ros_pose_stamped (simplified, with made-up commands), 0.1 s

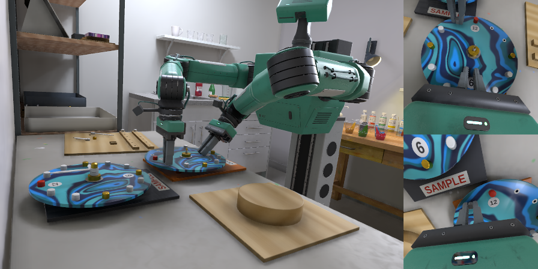R 634 75 52, 0 0 -100, -8 -100 0, 12. L 478 16 52, 68 0 -73, 0 -100 0, 13. Base. Camera 962 799 292, -51 -84 -19, -86 50 8
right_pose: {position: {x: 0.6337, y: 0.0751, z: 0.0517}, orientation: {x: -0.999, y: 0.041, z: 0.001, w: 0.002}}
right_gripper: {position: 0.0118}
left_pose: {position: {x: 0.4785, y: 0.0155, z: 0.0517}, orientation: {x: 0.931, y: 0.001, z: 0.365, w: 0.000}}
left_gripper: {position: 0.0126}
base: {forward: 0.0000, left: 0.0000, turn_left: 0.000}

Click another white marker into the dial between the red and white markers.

right_pose: {position: {x: 0.6344, y: 0.0747, z: 0.0545}, orientation: {x: -0.999, y: 0.041, z: 0.000, w: 0.002}}
right_gripper: {position: 0.0000}
left_pose: {position: {x: 0.4795, y: 0.0171, z: 0.0448}, orientation: {x: 0.933, y: 0.000, z: 0.359, w: -0.003}}
left_gripper: {position: 0.0127}
base: {forward: 0.0002, left: -0.0001, turn_left: 0.000}
